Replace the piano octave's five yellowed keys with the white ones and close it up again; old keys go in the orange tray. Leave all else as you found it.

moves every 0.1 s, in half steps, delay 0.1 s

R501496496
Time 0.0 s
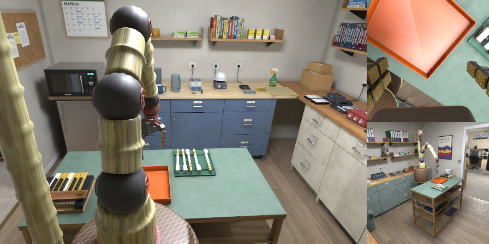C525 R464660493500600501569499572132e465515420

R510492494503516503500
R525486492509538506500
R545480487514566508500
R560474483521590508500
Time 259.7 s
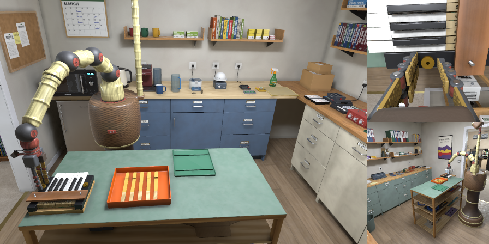C525 R331697476500600500511500401036e350566560

R501500502500500500500
R501496502500498500500
hold
hold
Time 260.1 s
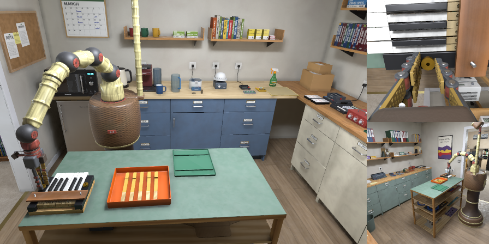C525 R331698476500600500511500401023e350567559

hold
hold
R501496502500500500493
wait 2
R501480502
R502464501500498500500
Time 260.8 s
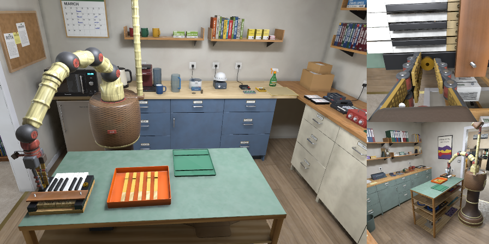C525 R331698476500600500511500401022e350566559

R504450493498488499500
R506450487500474500500
R506456471500452500500
R508468456500432500500
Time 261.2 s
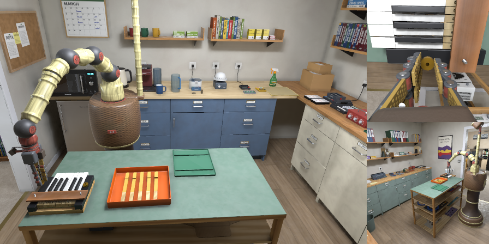C525 R331689473500600500524500403022e351563560

R509484442500414500500
R510494439500406500500
R508502446498416499500
R507506458498434499500
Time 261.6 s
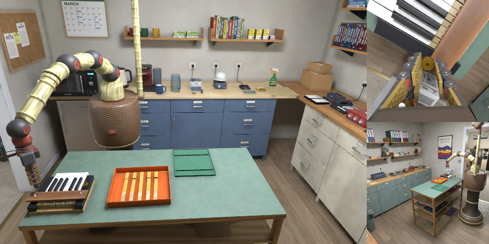C525 R332686461500600501574501433022e352574554

R506506477498458499500
R505506491498476499500
hold
hold
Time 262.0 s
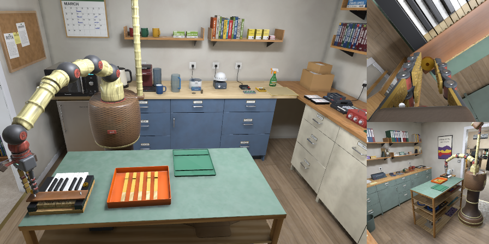C525 R333689456500600500590500456022e352579552

R501496502
hold
hold
R501498502
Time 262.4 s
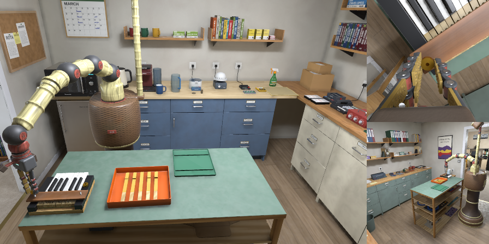C525 R333689456500600500590500456022e352579552

R501500504500498500500
R503504505
R503506505498498501500
R503506503498498501500
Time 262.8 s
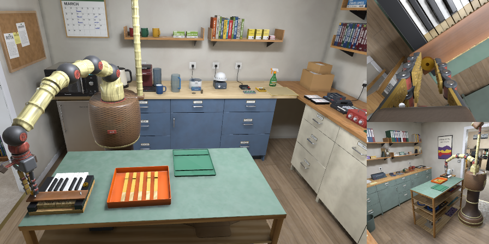C525 R333690456500600500590500457022e352580552

R501506504500498500500
R501506504
R501506504
R503502503
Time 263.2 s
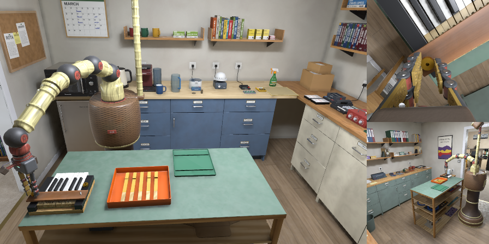C525 R333692456500600500591500458022e352581552

hold
hold
R501500502500550500500
R501500502499600502500
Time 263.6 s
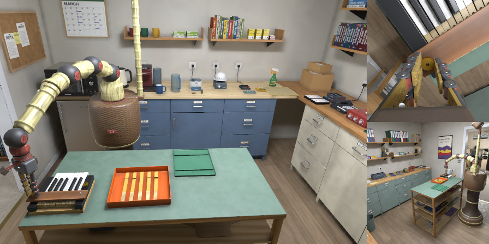C525 R333692456500600500590500456022e352582552

R501500502499624502500
R503500503499626502500
R503500503499628502500
R503500503499628502500
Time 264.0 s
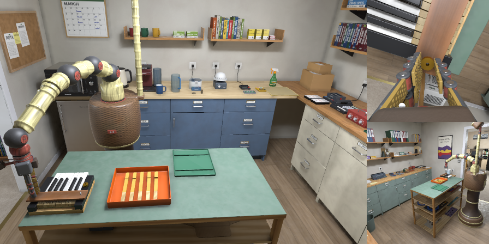C525 R333692456500600500526500403022e352582552

R503500503500628500500
R503500503500628500500
R503500503500628500500
R503500503500628500500
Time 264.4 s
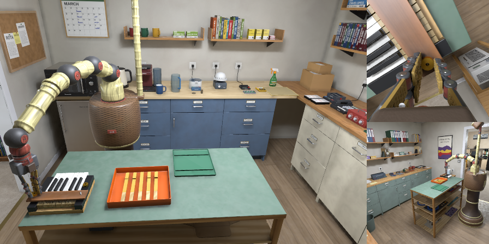C525 R333692456500600500441500419022e352582552

R504500501500628500500
R504500501499630502500
R504500501499630502500
R504500501498628501500
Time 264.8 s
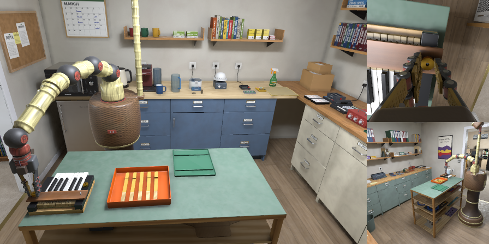C525 R333692456499600500400499496022e352582551

R504500501498628499500
R504500501498628499500
R504500501499628502500
R502500501499628502500
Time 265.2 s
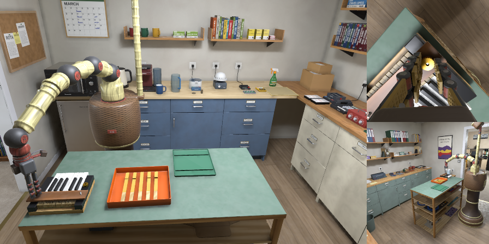C525 R333692456500600500434500575022e352582551

R502500501498628501500
R502498501498628501500
R502498501498628501500
R502498501498628501500
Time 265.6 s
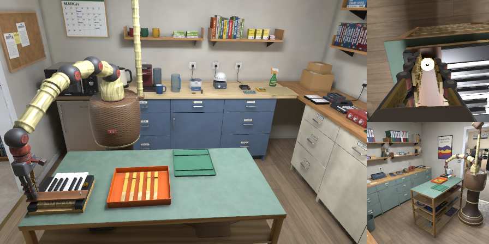C525 R333692456500600500517500599022e352582551

R502498501499628502500
R502498501499628502510
R502498501498628501500
R501498502498620501500
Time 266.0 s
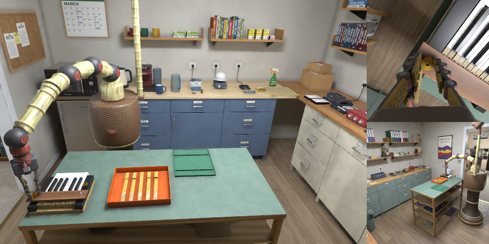C525 R333692456500600501587500549022e352582551

R501498502498578499500
R501498502500524500500
R501496504500456500500
R503494505500406500500
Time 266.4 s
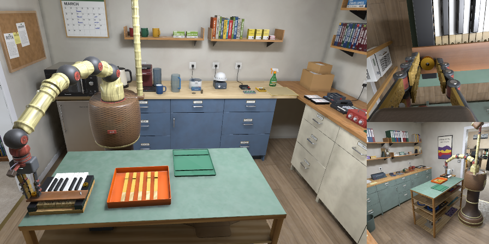C525 R333693456500600500600500510032e352582551

R503494505498380499500
R503496505498374499500
R501496504498372499500
R501496504500372500500
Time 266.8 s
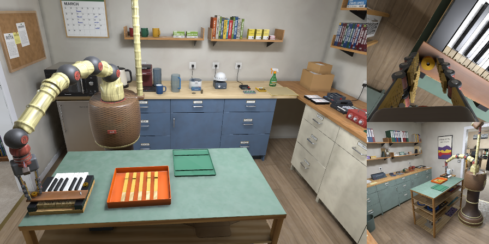C525 R333693456500600500560500580032e352581552

R501496502500374500500
R503496503500374500500
R503496505500374500500
R503494505500372500500
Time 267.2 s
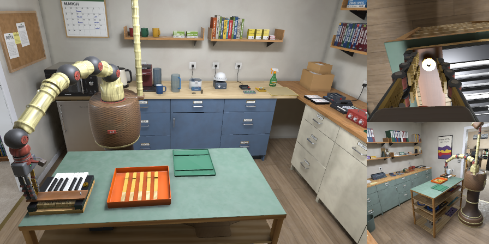C525 R333693456500600500475500597032e352581552

R501494504501372498500
R501496502501372498500
R501498504500374500500
R503496505498374499500
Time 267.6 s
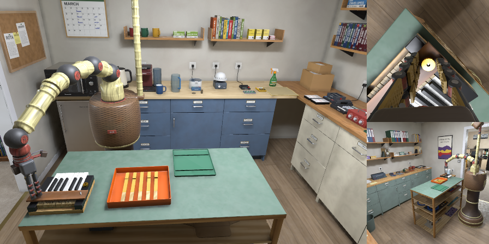C525 R333693456500600500409500541032e352582551

R503494505498374499500
R501494502500372500500
R501496502500372500500
R501496502500374500500
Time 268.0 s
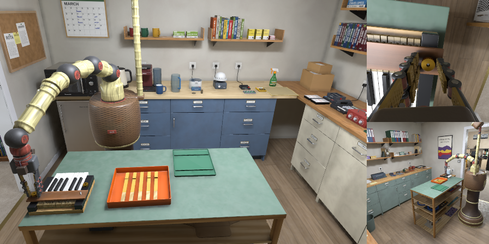C525 R333693456500600500411500454032e352581552

R501496504500374500500
R503496505500372500500
R503496505500372500500
R503496503501374498486
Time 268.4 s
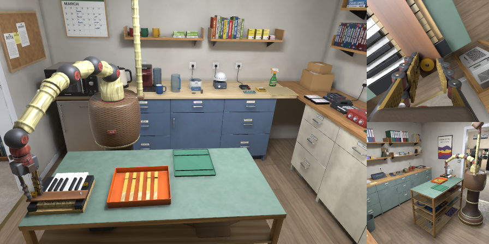C525 R333693456500600500480500402032e352581552

R501494502499374498500
R501496502498382499500
R501494504498424499500
R503494505500478500500
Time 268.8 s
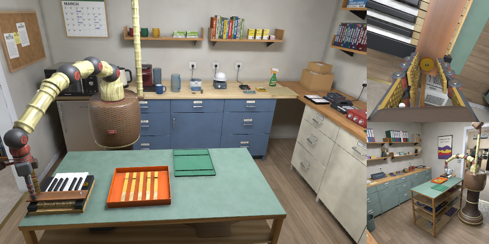C525 R333693456500600500560500420030e352581552

R501496504500544500500
R501496502499594502500
R501496502499620502492
R501496502500626500500
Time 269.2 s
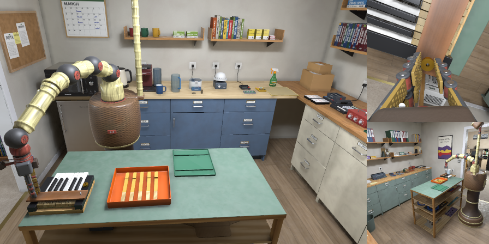C525 R333693456500600500526500404022e352581552

R501496502500628500500
R501496502500628500504
R501496502499628502500
R503496503499628502500
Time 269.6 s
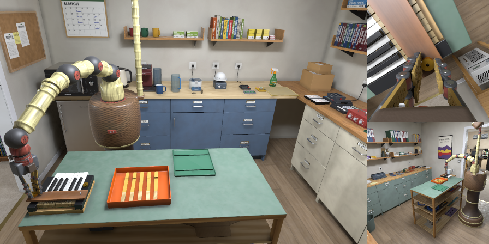C525 R333693456500600500441500419022e352581552

R503496503500626500500
R503496503500626500500
R503496503500628500500
R503496503500628500500
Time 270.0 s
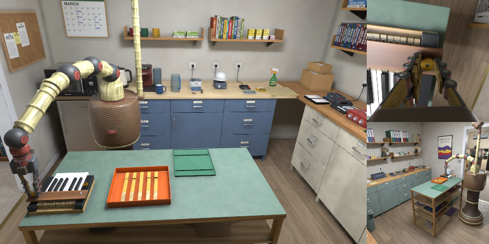C525 R333693456500600500400500495022e352581551

R503496503499626502500
R503496503499626502500
R504496501499628502500
R504496501500628500500
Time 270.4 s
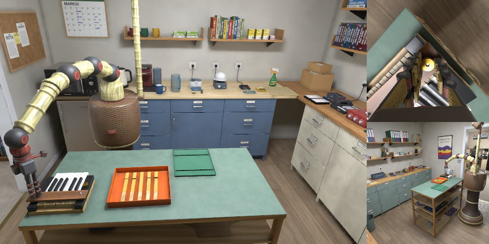C525 R333693456500600500434500575022e352581551

R504496501500628500500
R504496501499626502500
R504496501499626502500
R504496501499628502500
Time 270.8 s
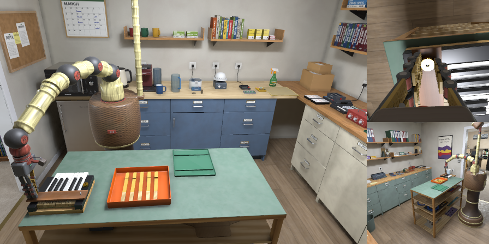C525 R333693456499600500517500599022e352582551

R504496501498628499500
R502496501498628501510
R502496501499626502500
R502496501499618502500
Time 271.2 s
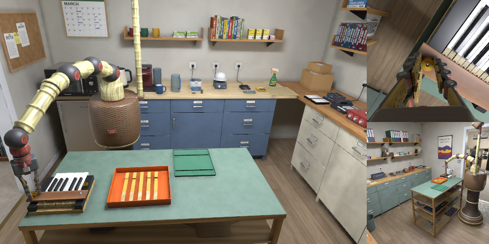C525 R333693456500600500588500548022e352582551

R502496501498578499500
R503496505498532499500
R502494507
hold
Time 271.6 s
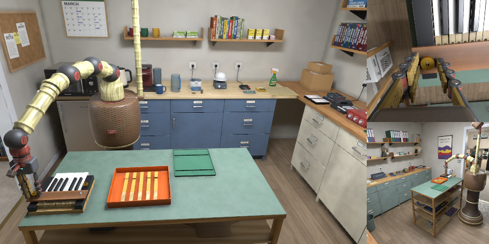C525 R333693456500600500600500504032e352581552

hold
hold
hold
hold
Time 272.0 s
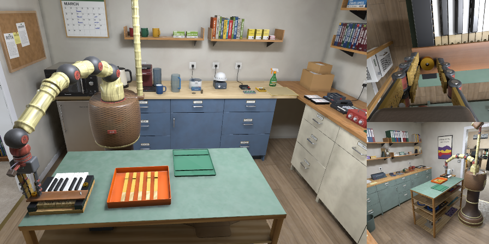C525 R333693456500600500600500505032e352581552

hold
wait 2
R501494504
hold
hold
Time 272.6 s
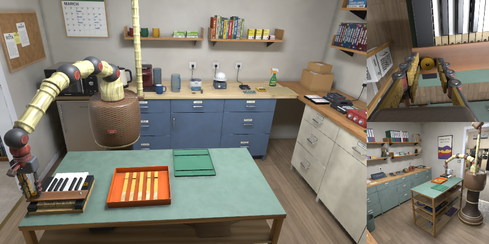C525 R333693456500600500600500505032e352581552

R503496505
hold
R503496505500492500500
R503496505500452500500
R501496504500406500500
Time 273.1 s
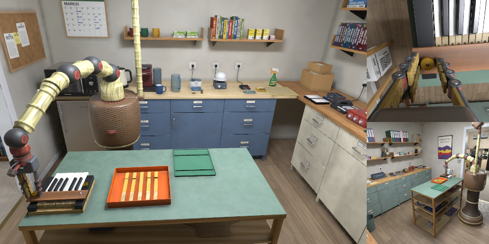C525 R333693456500600500598500517032e352581552

R501496502500380500500
R501496502500374500500
R503496503498372499500
R503494505498372499500
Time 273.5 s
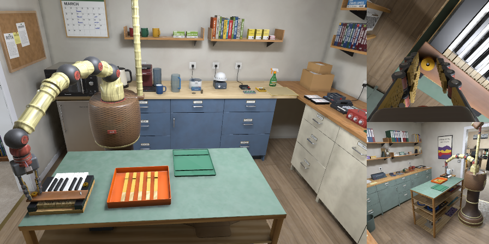C525 R333693456500600500551500586032e352581552

R501494504500374500500
R501496504500374500500
R503498505501374498500
R503496505500374500500
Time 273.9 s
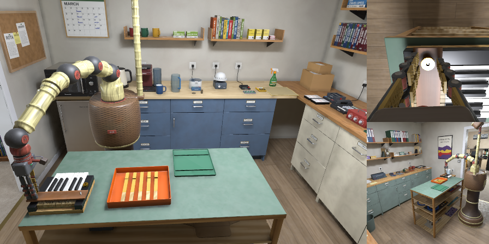C525 R333693456500600500465500594032e352580552

R501496504500374500500
R501494502500372500500
R501496502500374500500
R503496503500374500500
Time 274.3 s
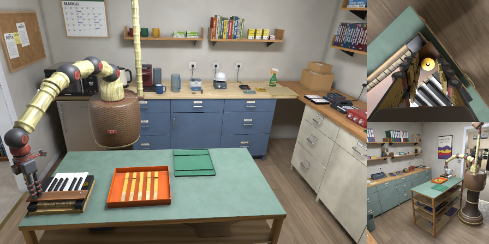C525 R333693456500600500405500531032e352581552

R503496505500374500500
R501496504501372498500
R501494502501374498500
R501496502498374499500
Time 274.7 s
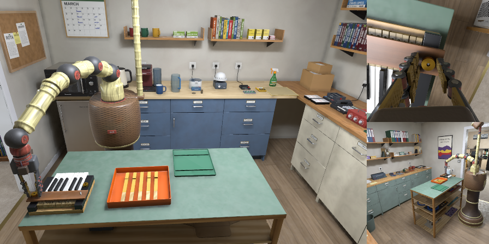C525 R333693456500600500416500446032e352581551

R503494503498374499500
R503494505500372500500
R503496505500372500500
R501498504498374499500
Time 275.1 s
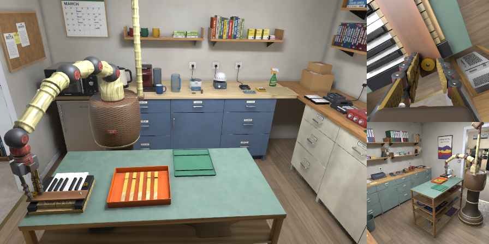C525 R333693456500600500490500400032e352581551

R501496502498374499500
R501494502500374500486
R503496505500374500500
R503496505500382500500
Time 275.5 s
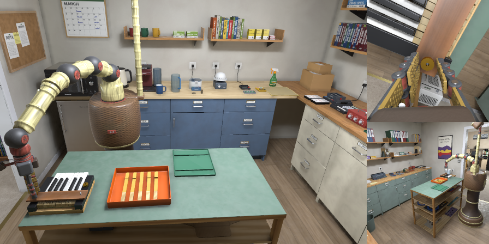C525 R333693456500600500571500429032e352581552

R501496504500424500500
R501496504500478500500
R501496504500544500500
R501494502500594500500
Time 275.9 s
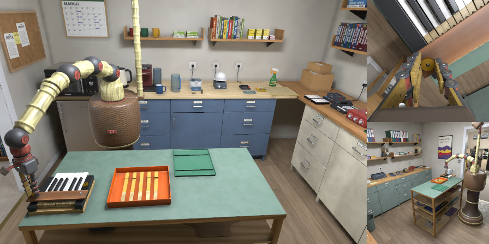C525 R333693456500600500584500446023e352581552

R501494502500620500492
R501494502499626502500
R501494504499626502500
R501494504499628502504
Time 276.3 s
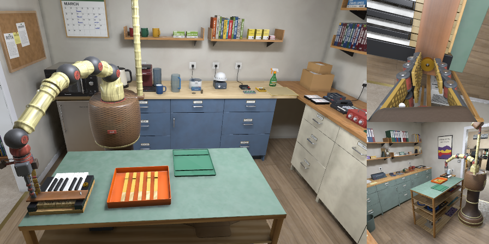C525 R333693456500600500514500401022e352581552

R503494505500628500500
R503494505500626500500
R503494505500626500500
R503494505500626500500
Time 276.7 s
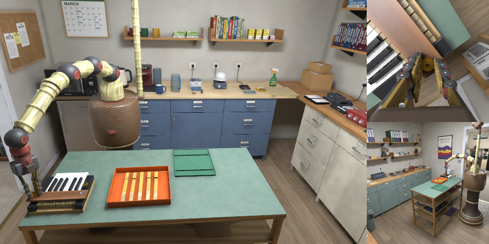C525 R333693456500600500432500427022e352580552

R503494505502628501500
R503494505502628501500
R503494505501626502500
R503494505499626502500
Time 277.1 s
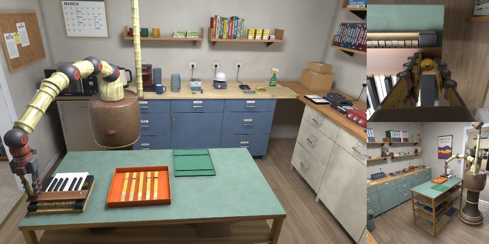C525 R333693456500600500400500507022e352581552

R505494505499626502500
R505494505500628500500
R505494503500628500500
R505494503500626500500
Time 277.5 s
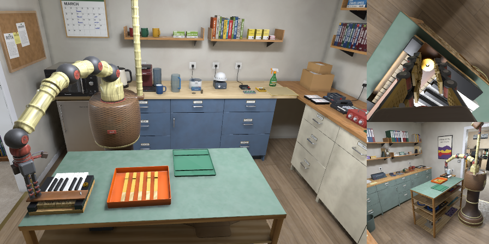C525 R333693456500600500444500583022e352580552

R505494503500626500500
R503494503500626500500
R503494503500626500500
R503494503500626500500
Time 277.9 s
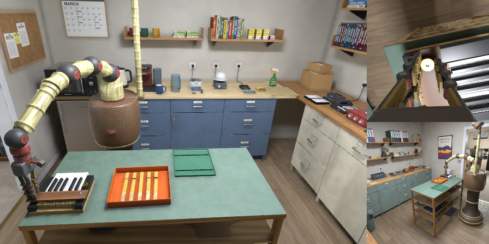C525 R333693456500600500528500596022e352580552

R504494501500628500500
R504494501502628501510
R504494501501628502500
R503494503499618502500
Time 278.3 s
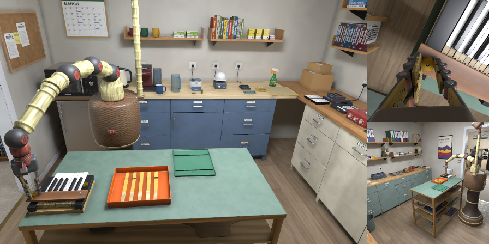C525 R333693456500600500593500538022e352581551

R503494503498576501500
R501494502498522499500
R501496504500456500500
R501498504500406500500
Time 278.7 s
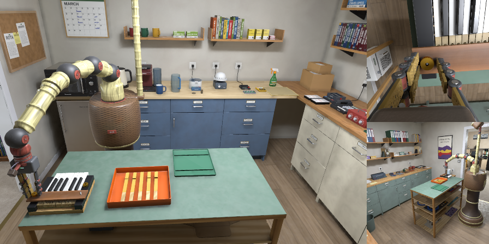C525 R333693456500600500599500517032e352580552

R503496503500378500500
R503496503500374500500
R501496504500372500500
R501496504501372498500
